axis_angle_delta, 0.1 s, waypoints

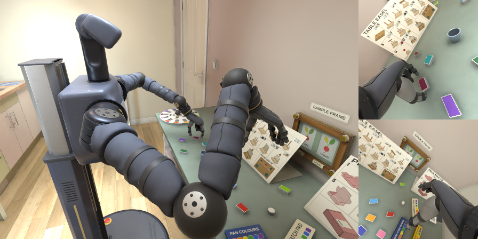R 521 -283 291, 0 0 -100, 100 0 0, 96, tips 15 -12 123, 21 106 124, 4 106 125, -13 107 122, -28 104 102. L 503 260 35, 0 0 -100, -85 52 0, 34, tips 15 -12 124, 15 -80 126, 6 -43 74, -9 -40 65, -22 -39 60. Base. Camera 158 -736 604, 21 89 -41, 97 -24 -2

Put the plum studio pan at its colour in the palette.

right position: 0.0 0.1 0.0
left position: 0.0 0.0 -0.6; rotation: -0.17 -0.16 0.97 0.9; gripper: 2.9; thumb: 0.0 -0.5 0.0; index: 0.0 0.5 0.0; middle: 0.0 0.0 0.0; ring: 0.0 0.0 -0.1; little: 0.1 0.0 -0.1
base: 0.0 0.0 0.0
